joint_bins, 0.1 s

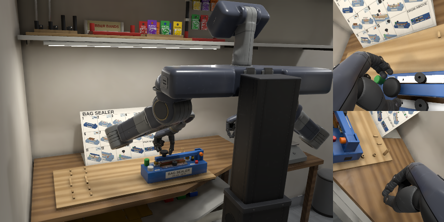R joints 73 58 -74 99 76 -75 -28, 473 -266 180, 0 0 -100, 70 71 0, 0, tips 11 45 124, 19 54 124, 6 44 68, -10 41 60, -22 40 54. L joints 30 58 -90 111 23 -114 104, 435 119 148, 0 0 -100, -80 -60 0, 48, tips 15 -15 124, 24 -78 125, 6 -79 125, -10 -40 66, -22 -39 59. Torso joints 647. Base. Camera -737 489 657, 92 -29 -25, -30 -95 3

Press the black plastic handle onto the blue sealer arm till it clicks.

128 128 128 128 128 128 128 1 128 128 128 128 128 128 128 128 128 128 128 128 128 128 128 129 128 128 127 128 129 127 128 128 128 128 128 128 128 128 128 128 128 128 128 128 128 128 128 128 128 128
